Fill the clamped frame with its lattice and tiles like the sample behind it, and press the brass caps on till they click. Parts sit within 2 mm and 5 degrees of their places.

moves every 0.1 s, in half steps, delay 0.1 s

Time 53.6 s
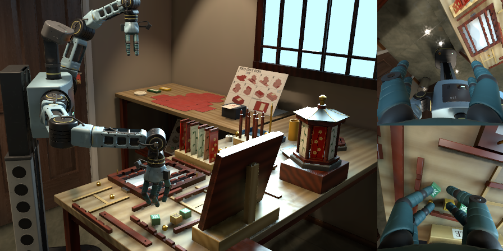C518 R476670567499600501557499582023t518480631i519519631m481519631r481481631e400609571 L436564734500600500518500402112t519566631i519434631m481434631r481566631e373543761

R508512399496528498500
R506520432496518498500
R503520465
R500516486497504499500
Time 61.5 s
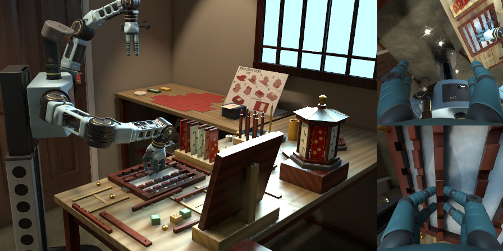C518 R464681658479595521566530431008t518487630i519512630m481512630r481487630e425616591 L436564734500600500518500402112t519566631i519434631m481434631r481566631e373543761

R494504506470500469500
R494508509469500470500
R494510509476500478500
R494510506487500487500t500508497i500487494m500488495r500514494
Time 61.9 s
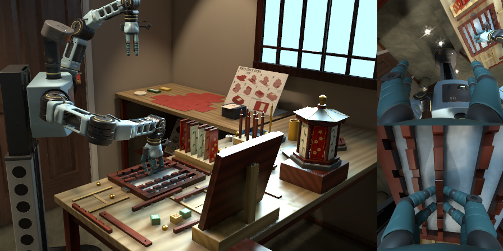C518 R464682659494600505569508428008t518487630i519511630m481512630r481487630e426614593 L436564734500600500518500402112t519566631i519434631m481434631r481566631e373542761

R495506503t500503499i500496498m500496498r500505498
R497504502t500499500i500501500m500501500r500499500
Rt500497500i500503500m500503500r500497500
Rt500496500i500503500m500503500r500496500
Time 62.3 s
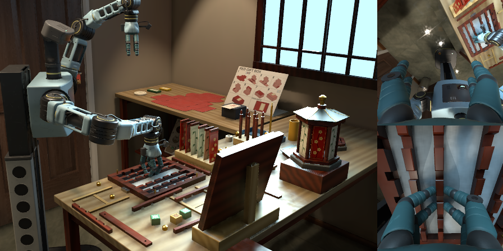C518 R464684659500600500569500427011t518486630i519513630m481514630r481486630e427614594 L436564734500600500518500402112t519566631i519434631m481434631r481566631e373542761

R498500501
Ri500503500m500502500r500497500
Rt500498500i500503500m500503500
Rt500498501i500503501r500498501
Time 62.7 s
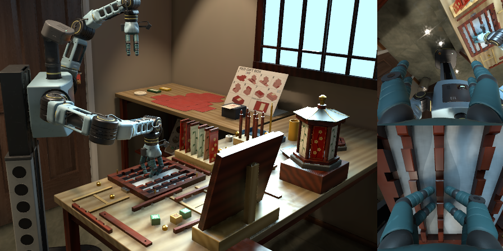C518 R464684659500600500569500428018t518482630i519517630m481517630r481482630e427614594 L436564734500600500518500402112t519566631i519434631m481434631r481566631e373542761

Rm500503501
Ri500502501
Rr500499500
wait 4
R497500499
hold
hold
R498492501
R498482501
